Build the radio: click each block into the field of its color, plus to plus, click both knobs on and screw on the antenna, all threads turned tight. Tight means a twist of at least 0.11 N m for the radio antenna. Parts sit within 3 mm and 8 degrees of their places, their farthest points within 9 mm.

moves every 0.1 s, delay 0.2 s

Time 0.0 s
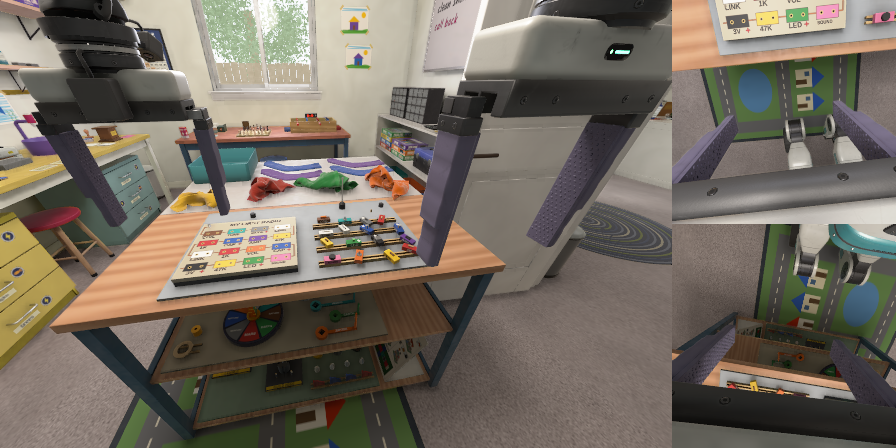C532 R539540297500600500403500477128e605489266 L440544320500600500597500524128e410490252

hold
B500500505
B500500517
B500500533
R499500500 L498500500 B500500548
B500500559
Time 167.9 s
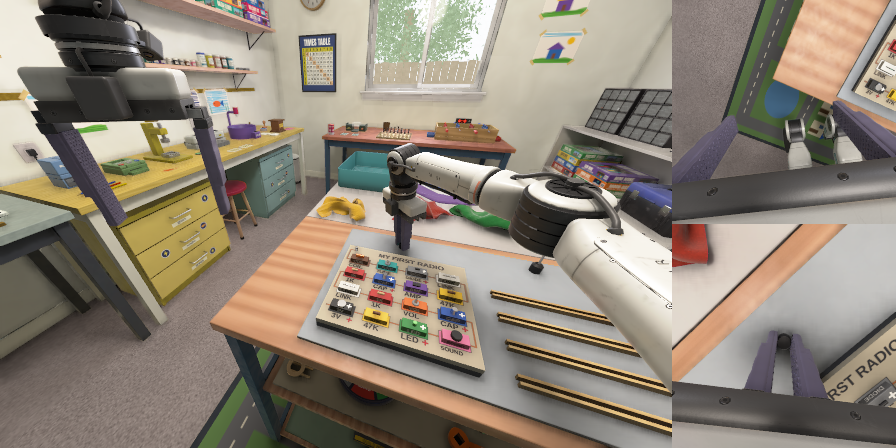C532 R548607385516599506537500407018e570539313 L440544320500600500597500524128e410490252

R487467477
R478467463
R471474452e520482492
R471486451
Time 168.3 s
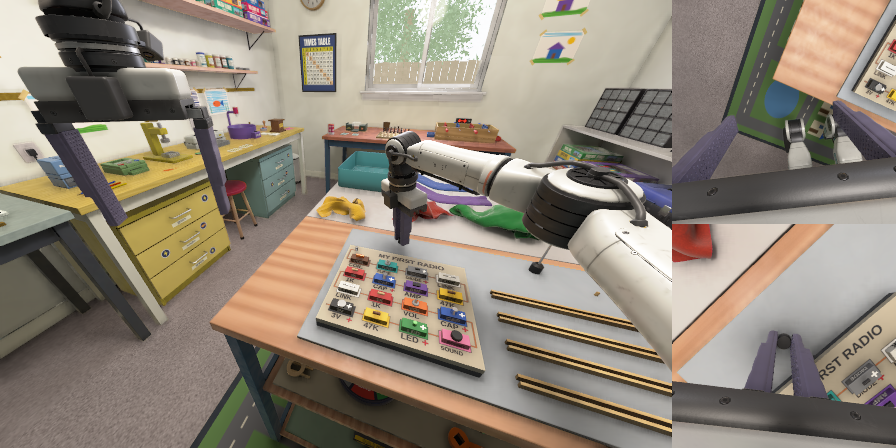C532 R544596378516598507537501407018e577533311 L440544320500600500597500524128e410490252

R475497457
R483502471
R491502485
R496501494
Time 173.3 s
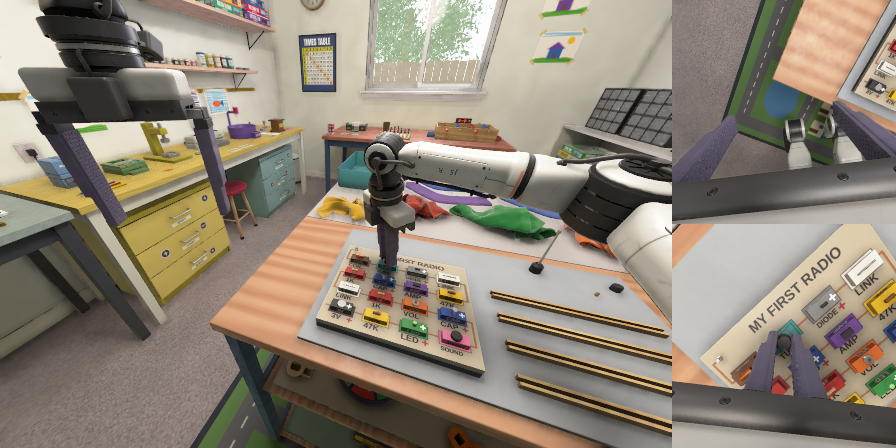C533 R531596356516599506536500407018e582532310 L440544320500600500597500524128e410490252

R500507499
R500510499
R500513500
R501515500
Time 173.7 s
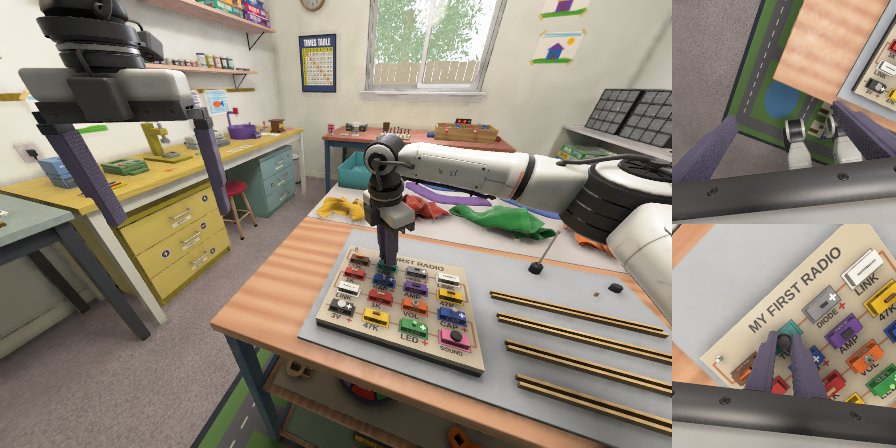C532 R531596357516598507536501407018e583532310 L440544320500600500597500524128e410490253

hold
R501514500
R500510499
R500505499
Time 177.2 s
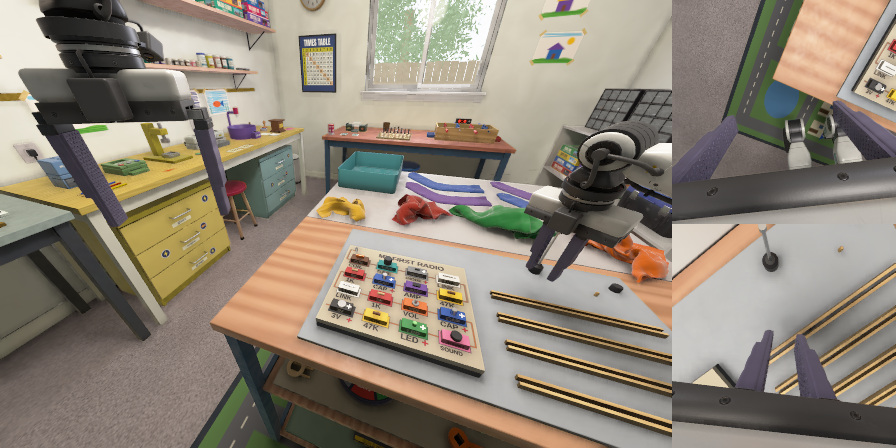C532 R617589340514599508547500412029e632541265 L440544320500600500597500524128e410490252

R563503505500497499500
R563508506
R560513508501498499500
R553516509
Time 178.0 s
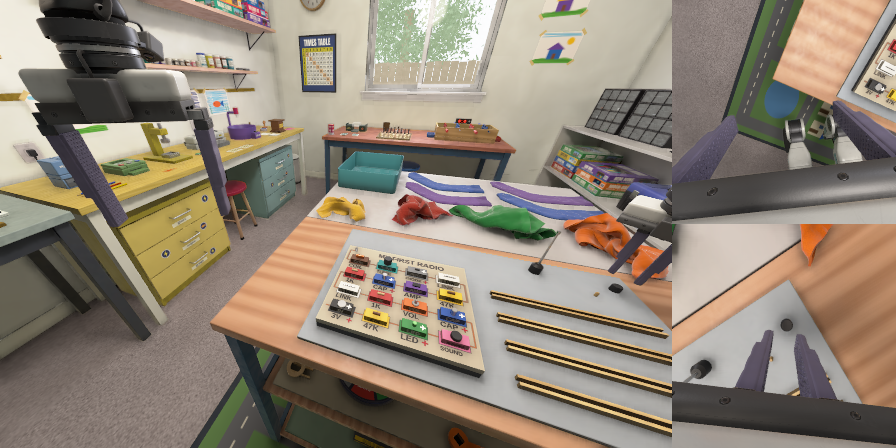C533 R666597344514599508552500415029e630541269 L440544320500600500597500524128e409490252

hold
R500500501
hold
hold
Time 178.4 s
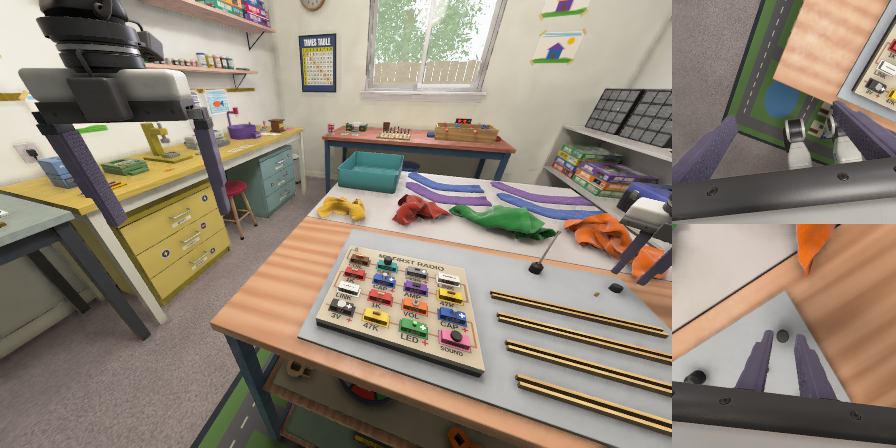C532 R667597345515599509552500415029e630540270 L440544320500600500597500524128e410490252

R499505500
R499510500
R499513500
R499515500
R500515500
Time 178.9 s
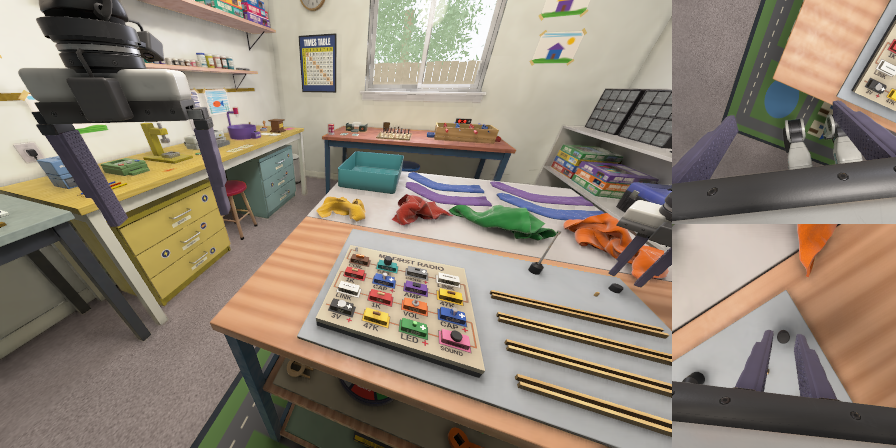C532 R667600345515599509552500415029e630541269 L440544320500600500597500524128e410490252

R500515500
R499511500
R500506500500500500471
R500502500
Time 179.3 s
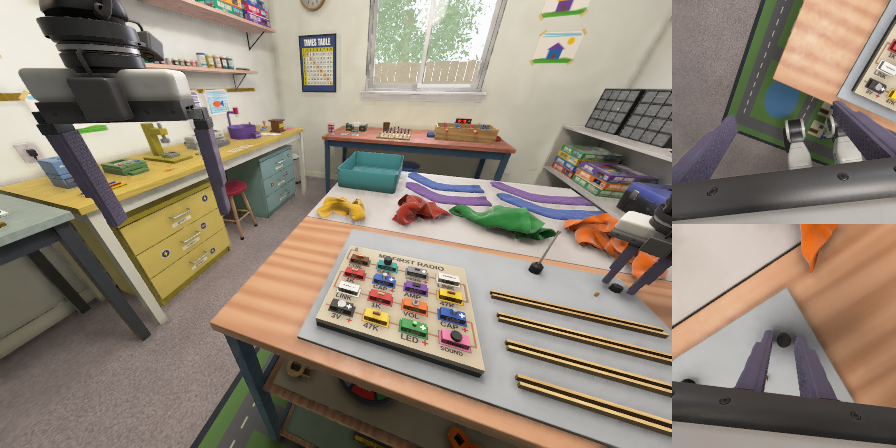C532 R666606345515599509552500415029e631542269 L440544320500600500597500524128e410490252

hold
hold
hold
hold
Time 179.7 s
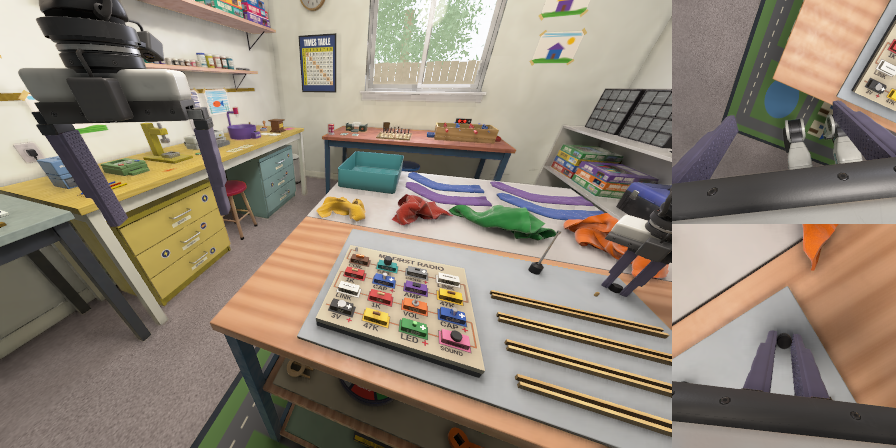C532 R666607345515599509552500415018e631543269 L440544320500600500597500524128e410490252

hold
R500496500
R497490499
R488477498
R476466497
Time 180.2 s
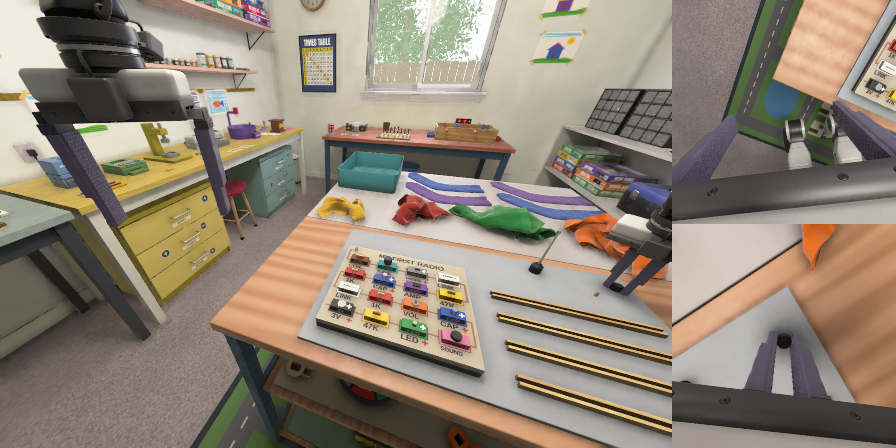C533 R666605345515599509552500415018e631542268 L440544320500600500597500524128e410490252

R461463495
R448468493
R441480491499500501500
R438492491
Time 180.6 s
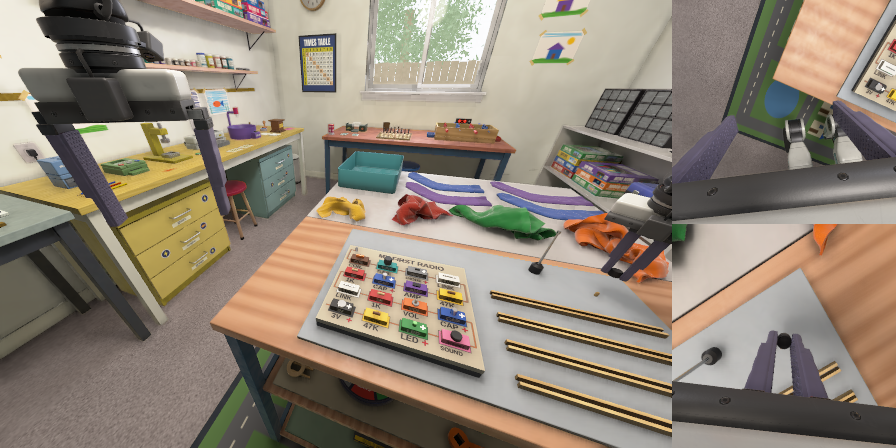C532 R650590343516598510552500415018e633542264 L440544320500600500597500524128e410490252

R437499491
R437501491
R437501491
R436501491
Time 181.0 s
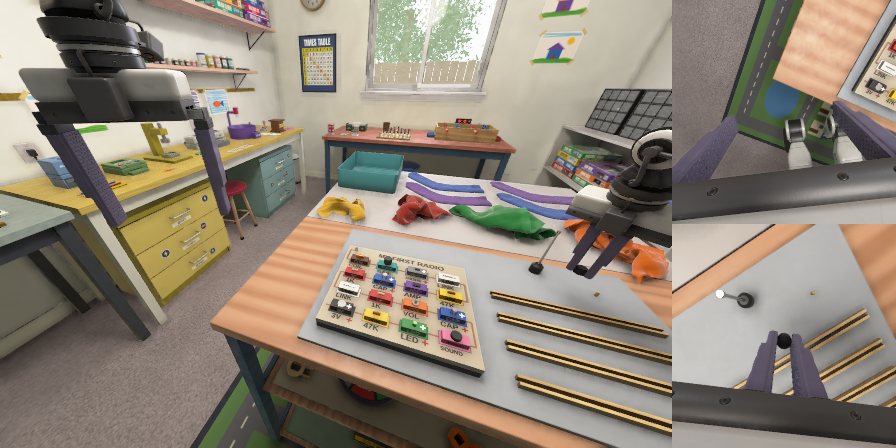C532 R623588339515598510552500415018e633542263 L440544320500600500597500524128e410490252

R436501491e492491518
R436502491e489489522
R436501492499500501500e486488527
R437501492e483489530
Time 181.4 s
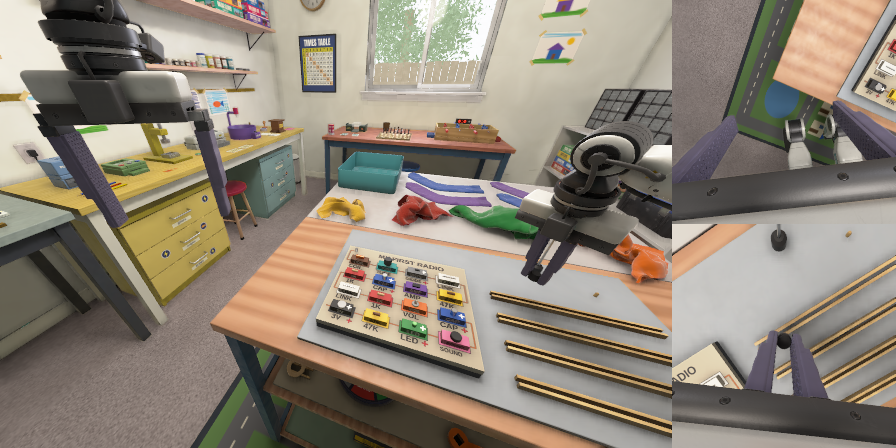C532 R595588335515598510552500415018e630539270 L440544320500600500597500524128e409490252

R437501491e479487532
R437502491
R438503491
R439504491
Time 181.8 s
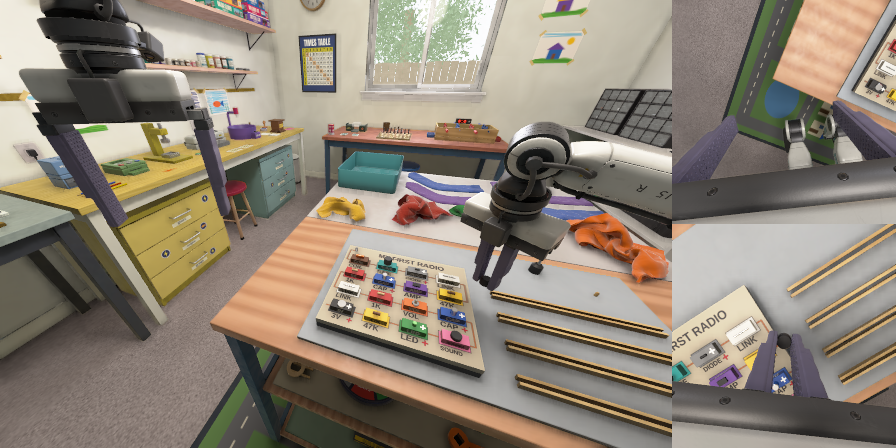C532 R568588331515598509552500415018e620533285 L440544320500600500597500524128e410490252

R445505492
R454506494
R470505496
R485503498e489497507
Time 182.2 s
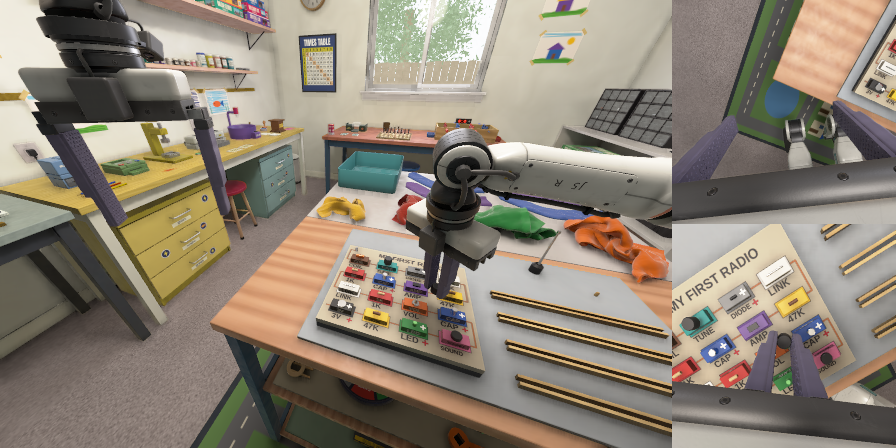C532 R544590327515598509552500415018e605530298 L440544320500600500597500524128e410490252

R495502500e497496501
Re499498500
hold
hold
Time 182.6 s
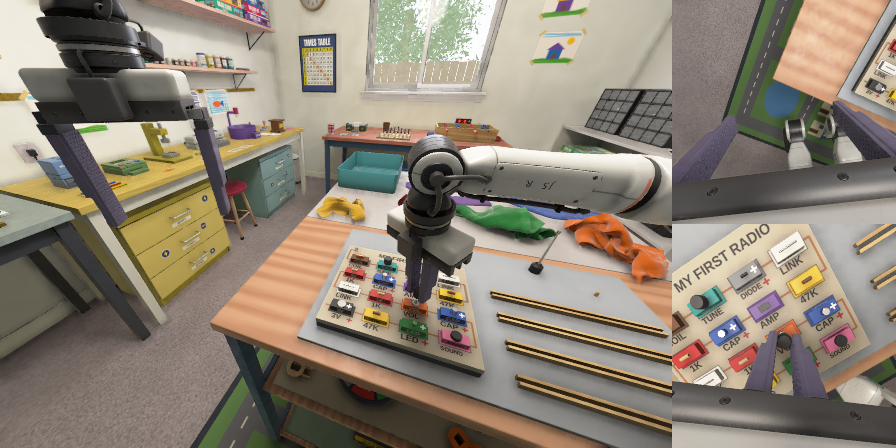C532 R540591326514599509552500415018e602529300 L440544320500600500597500524128e410490252

hold
hold
R500504500
R500508500
R500507500
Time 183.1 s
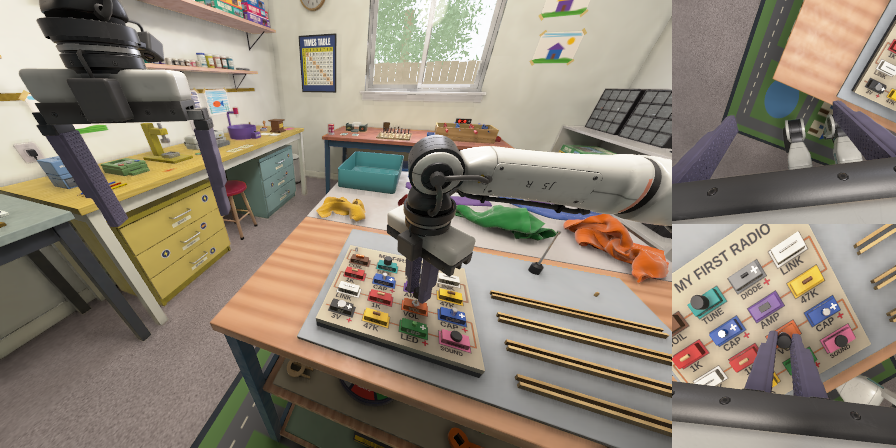C532 R540592327514599509552500415018e602529300 L440544320500600500597500524128e410490252

R500505500
R500505500
R500505500
R500508500
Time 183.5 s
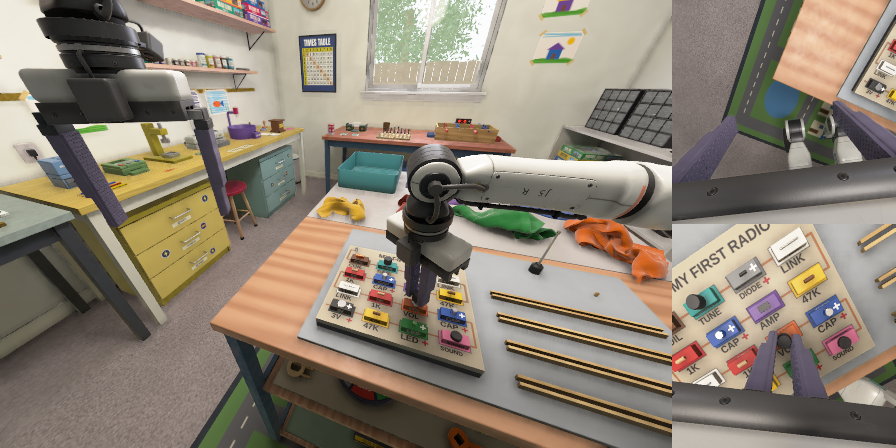C532 R540595327514599509552500415018e602531300 L440544320500600500597500524128e410490252

R501511500
R501513501
R502517501
R502519501
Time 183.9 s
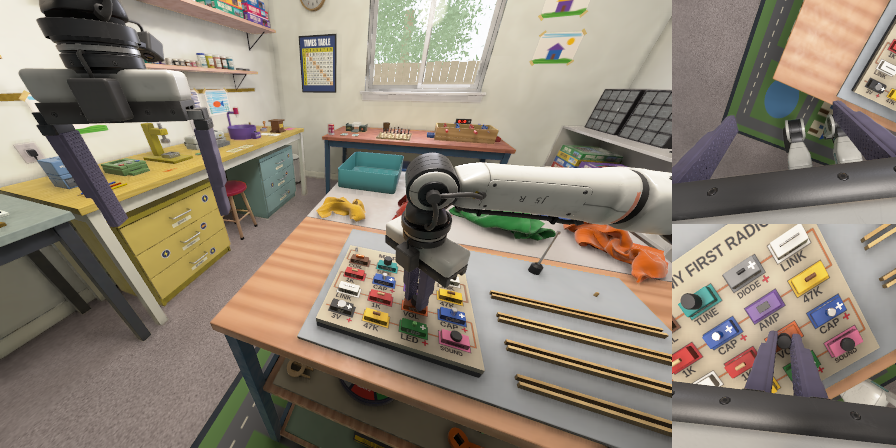C532 R540597327514599509552501415018e603532301 L440544320500600500597500524128e410490253

hold
R502519501
R502517501
R501512501
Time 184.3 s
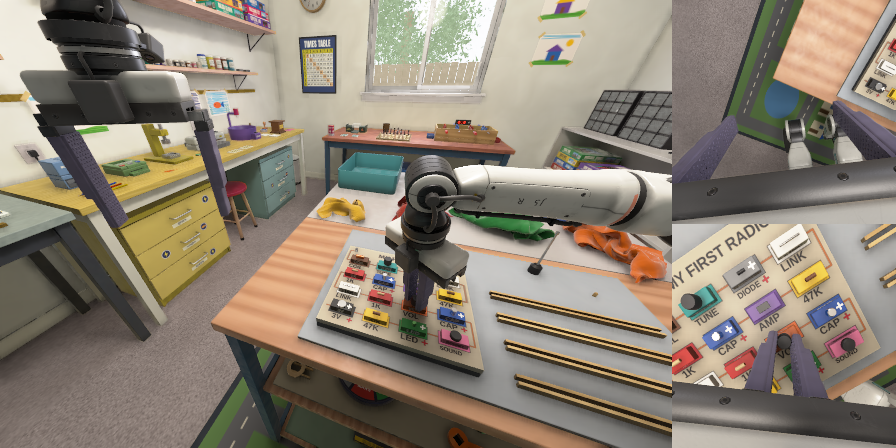C532 R540597327515598510552501415018e602532301 L440544320500600501597500524128e410490253

R501507500
R501505500
hold
hold
hold
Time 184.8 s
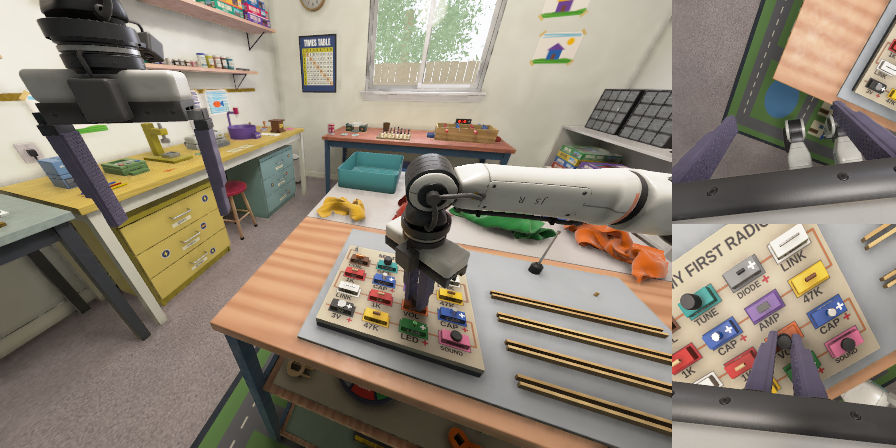C532 R540597327514599509552501415018e602532301 L440544320500600500597500524128e410490253

R500503500
R500501500
R500499500
R500498500
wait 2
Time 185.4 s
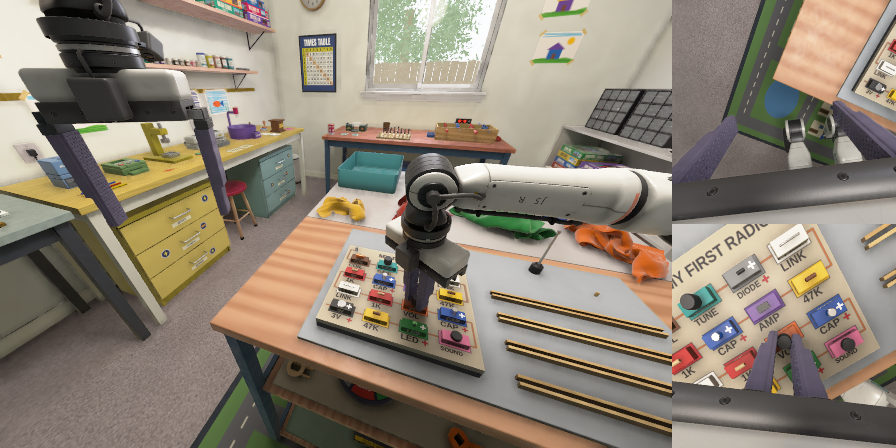C533 R540597326514599509552500415018e602532300 L440544320500600500597500524128e410490252

R500498500500500500510
R500498500500500500508
hold
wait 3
R500499500
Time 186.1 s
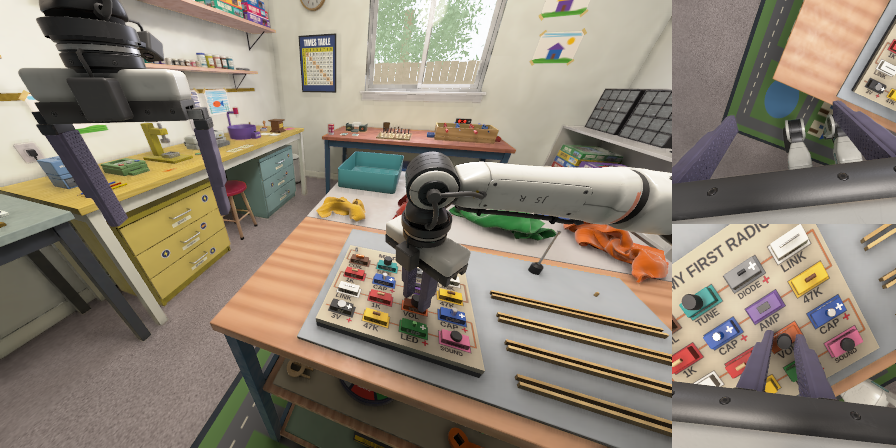C532 R540596327514599509552500415026e602532300 L440544320500600500597500524128e410490252

R500494500
R502484500500499500512
R505471502500497500500
R515461506500491500500
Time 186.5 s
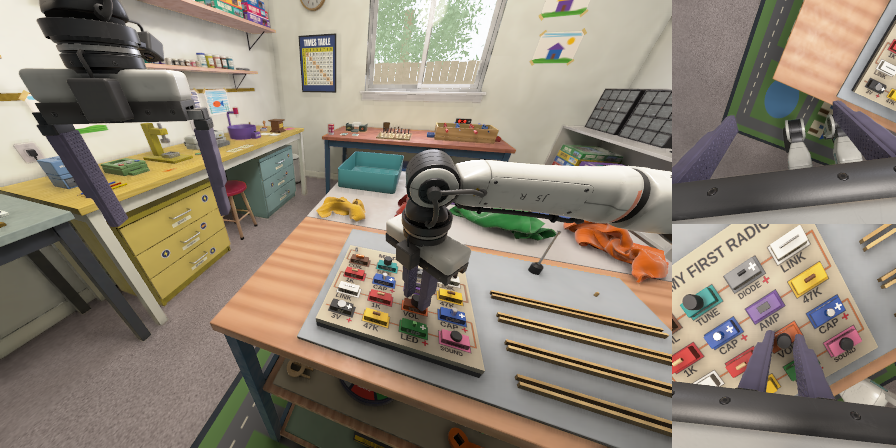C532 R540594327514599509553500415026e603530300 L440544320500600500597500524128e410490252

R528457511500483500500
R540459515500476500500
R548463518500471500500e527498474
R552473520500469499500e527503473
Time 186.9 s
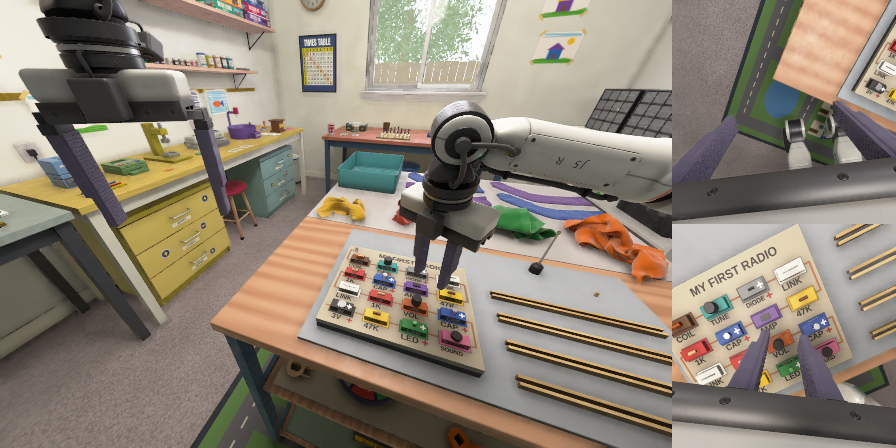C532 R549577330512599512568501426038e610527293 L440544320500600500597500524128e410490252

R553485520500468499500e524509475
R552495520500467499500
R552499520501467499500
R553500520501467499500
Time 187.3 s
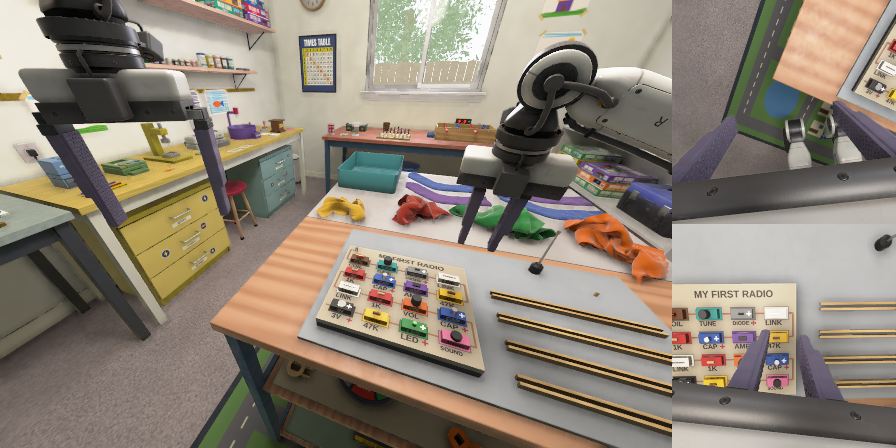C532 R572567339505599515594501465038e621530282 L440544320500600500597500524128e410490252

R553500520500467500500
R552501520500467499500
R552501519501467499500
R552502519501467499500
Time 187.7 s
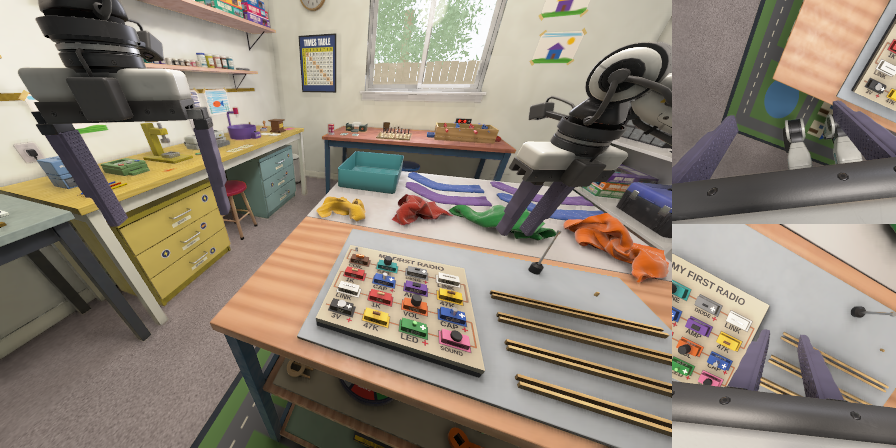C532 R595567348496599516599501514038e626534277 L440544320500600500597500524128e410490252

R553505519501468499500
R549508518501470499500e490491514
R543510517501473499500
R532508513501479499500
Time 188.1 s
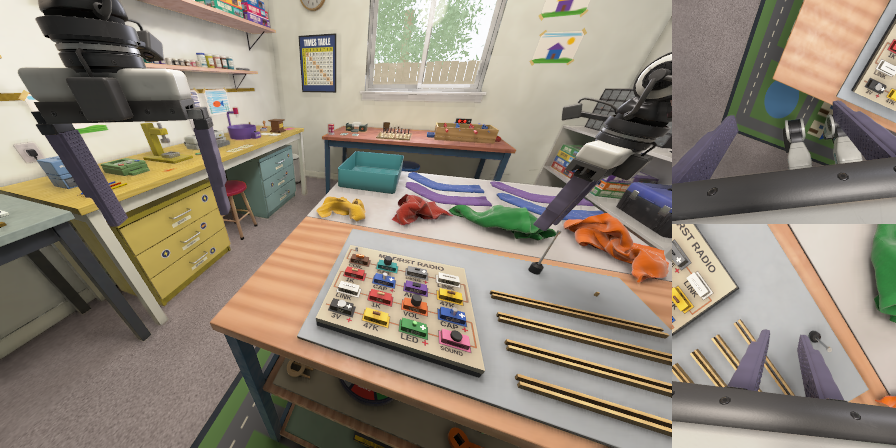C532 R618569356489599513581501559038e623533280 L440544320500600500597500524128e410490252

R518507508501488498500
R508503504501494498500
hold
hold
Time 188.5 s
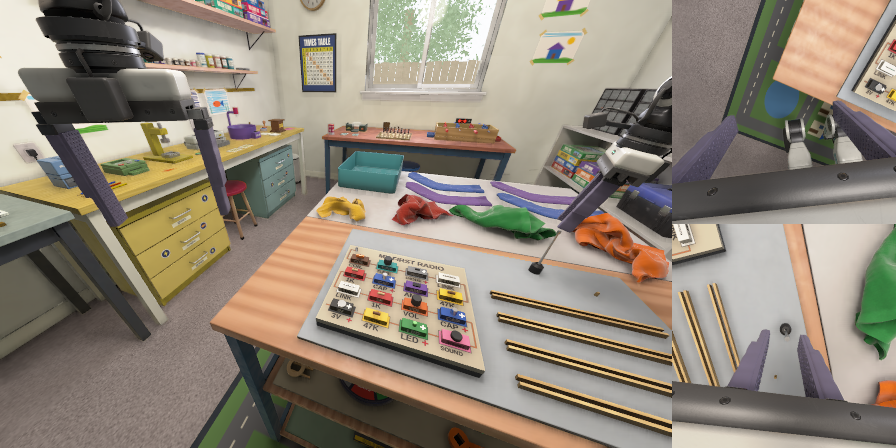C533 R630572360486598510563501578038e618530286 L440544320500600500597500524128e410490252

hold
hold
hold
R500502501
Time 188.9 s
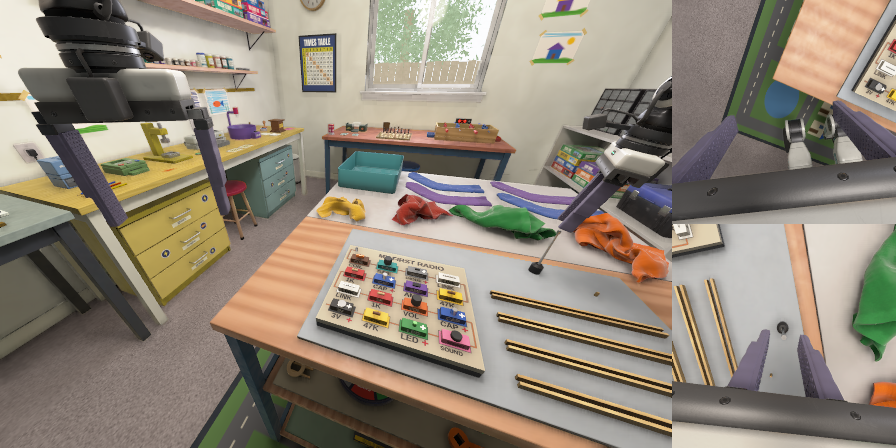C532 R630572361487599510562500579038e618530286 L440544320500600500597500524128e410490252

R500507501
R499516500
R499526500
R500534500
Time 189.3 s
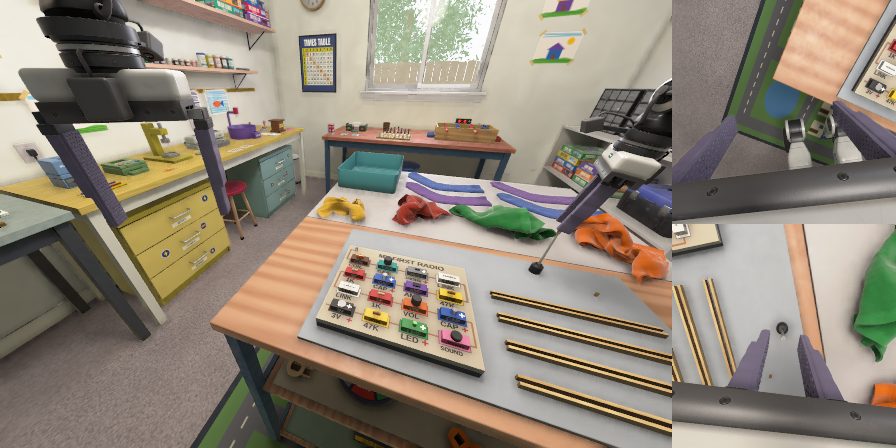C532 R630575361487599510562500578038e619532285 L440544320500600500597500524128e410490252

R500538500
R500539500
R500538500
R500535500
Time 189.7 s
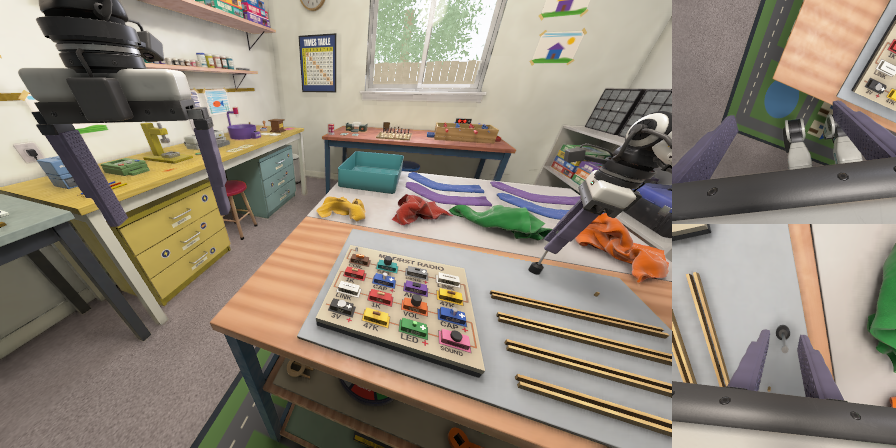C532 R630592361487599510562500578038e623539282 L440544320500600500597500524128e410490252

R500529500
R500519500
R500509500500500500462
R500503500
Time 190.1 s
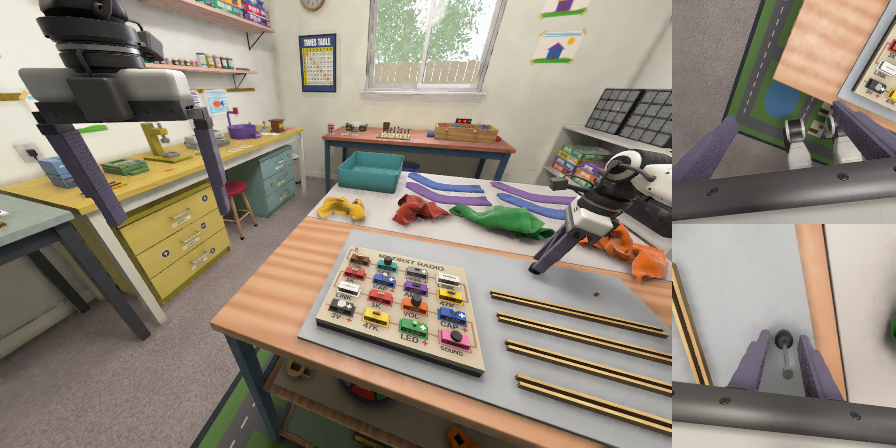C532 R630604361487599510562500578038e624542280 L440544320500600500597500524128e410490252

hold
hold
hold
hold
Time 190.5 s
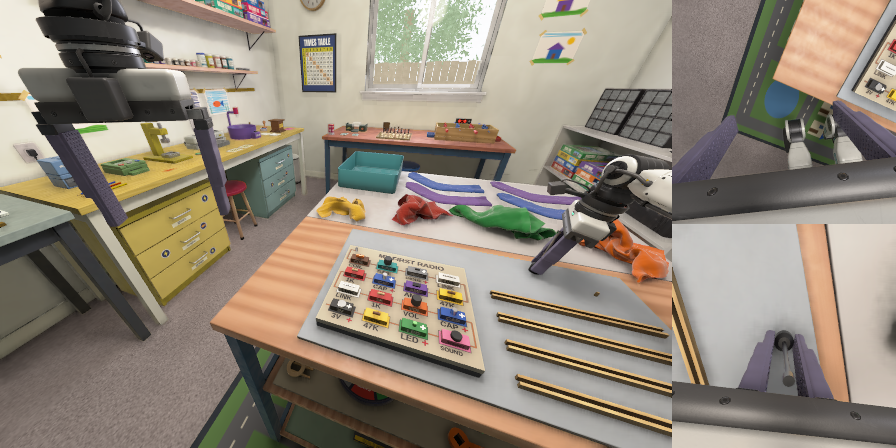C532 R630605361487599510562500578024e624543280 L440544320500600500597500524128e410490252

R500499500
R499495500
R497489500
R488478502
R475468503
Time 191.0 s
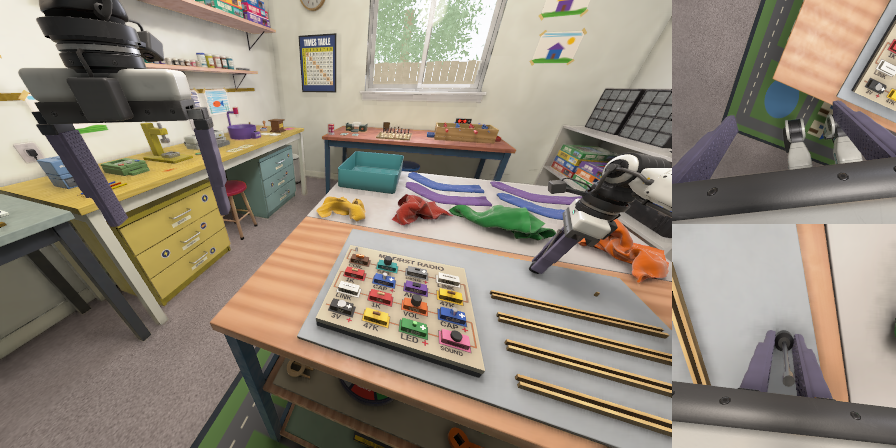C532 R629603361487599510562500578024e624542280 L440544320500600500597500524128e410490252

R459469505
R446476506
R439487507e492494511
R436495507e490494513
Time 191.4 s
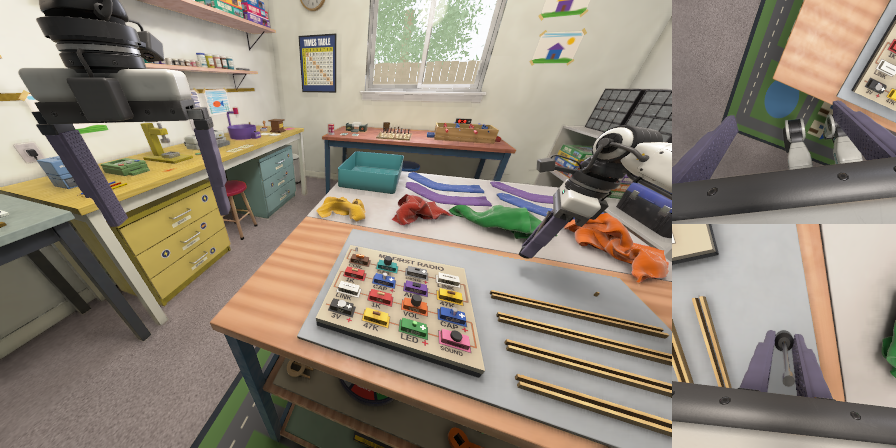C532 R613590363488599511562499578024e623539282 L440544320500600500597500524128e410490252

R436499507e487495516
R436500508
R436500508
R436500508
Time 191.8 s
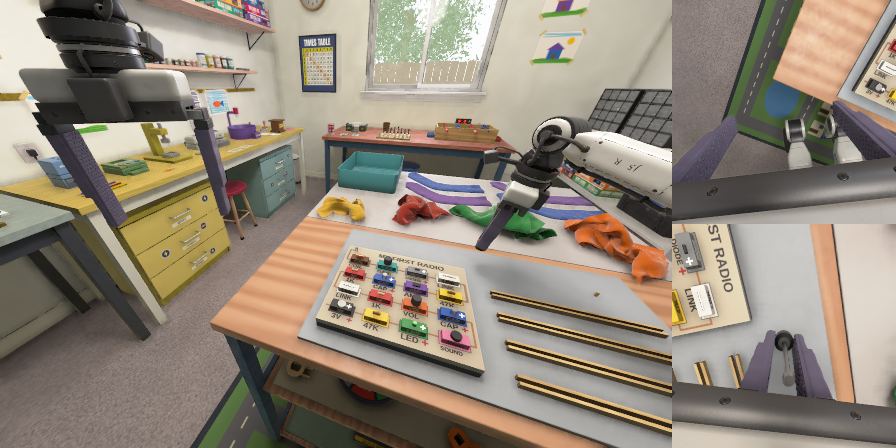C532 R584589366488599510562500578024e617537289 L440544320500600500597500524128e410490252

R436500507
R436501507
R436500508
R436500508e462494523
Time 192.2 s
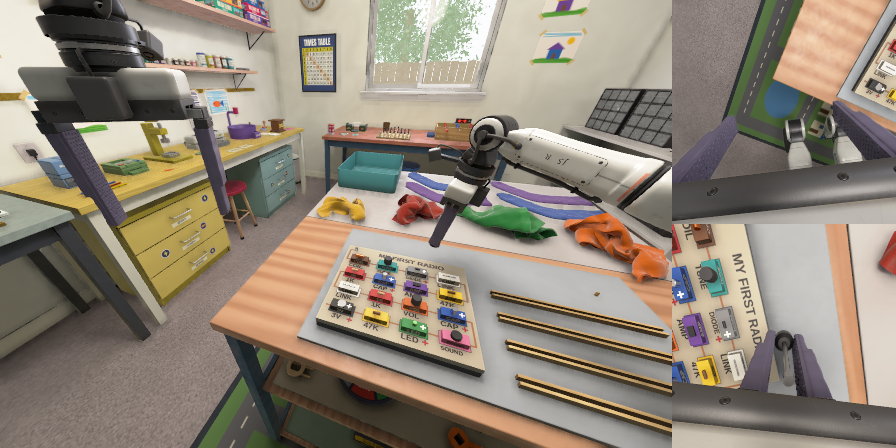C532 R556589369487599510562500578024e604535300 L440544320500600500597500524128e410490252

R436502508e459495521
R438503508e456496519
R444506507
R453506505
